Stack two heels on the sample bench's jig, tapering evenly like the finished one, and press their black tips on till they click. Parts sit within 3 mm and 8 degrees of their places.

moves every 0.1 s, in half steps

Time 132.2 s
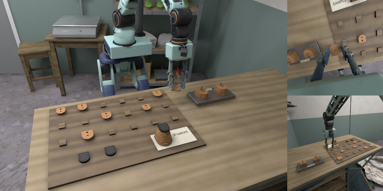C534 R540619452504599488406499466045e502508531

R601500538
R599500538
R594500537
R582504532
R566508525
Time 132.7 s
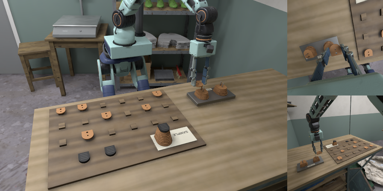C534 R564619462503599488406499466045e513513534

R543512516502500498500
R522512509
R509510505
R504504501
hold
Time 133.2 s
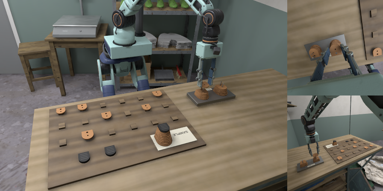C534 R572622465504599488406500466045e517515534

hold
hold
R500502500498502500500
R500506500
R500508500
R498508498
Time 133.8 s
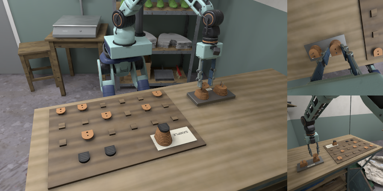C534 R572623465504599487406500467045e517515534

R498508500
R500508500
R500506500
hold
hold
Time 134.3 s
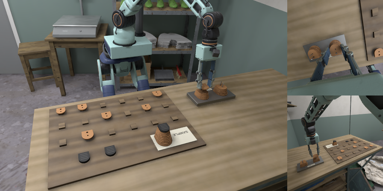C534 R572624465504599487406500467045e517516534

hold
R500508500e509506503
R500516500
R500522500
R500522500
R500518500
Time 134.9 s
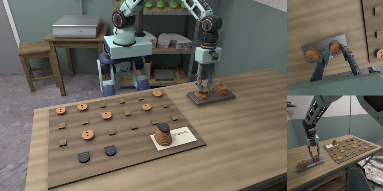C534 R572628465504599487406500467045e519517533

R500512500
R500506500
hold
hold
hold
R500502500500500502514
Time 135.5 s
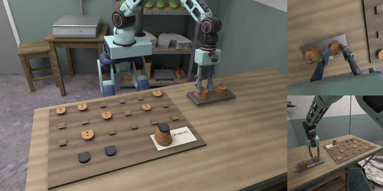C534 R572630465504599487406500467045e519518533

hold
hold
hold
R500496500
R500486500
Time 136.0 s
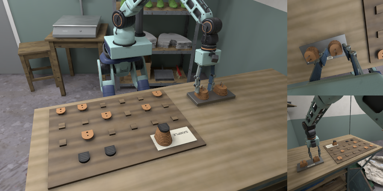C534 R572630465503599487406499467059e520518533

R498472500
R480454501
R456446503502500500500
R426462503504500501500
R404486504509500503500
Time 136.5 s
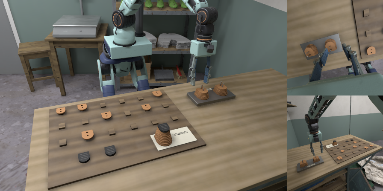C534 R563619465503599488406499467059e512511536

R396500505509500503500
R394500506509500503500
R394502506509500505500
R394506506507500505500
R400518505507500503500
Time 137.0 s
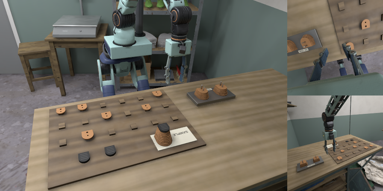C534 R537620467501600495406500467059e499504537

R410530505507500503500
R434542504507500503500
R458548502505500503500
R480540501
R492526501
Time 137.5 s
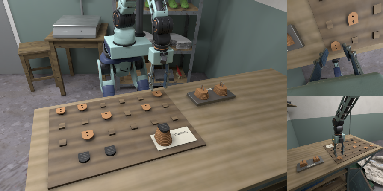C534 R518630468500600500406500466059e495505533

R498512500
hold
hold
hold
hold
R500512498
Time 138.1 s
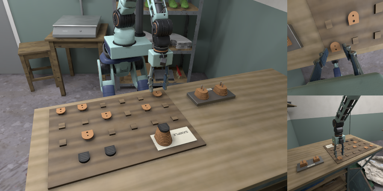C534 R518632468499600500406499466059e495505532

R500524498
R500528498
R500522500
R500514500
R500508500
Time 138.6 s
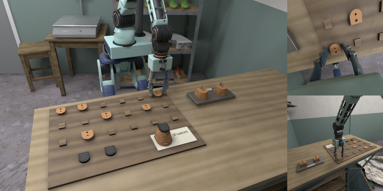C534 R518638468499600500406499466059e497508529

R500504500
hold
hold
hold
R500500500500498498475
hold
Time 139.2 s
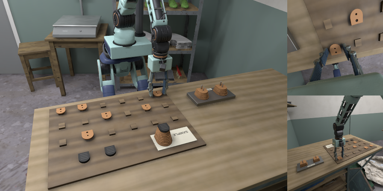C534 R518638468500600500406500466054e497508529

R500500500500500500500
hold
hold
hold
R500492500
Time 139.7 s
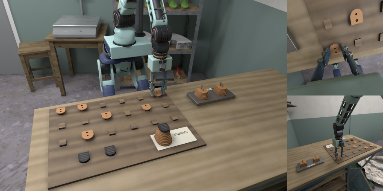C534 R518638468500600500406500466042e497508529

R500478500
R502454502
R510430502
R533422503
R564434507
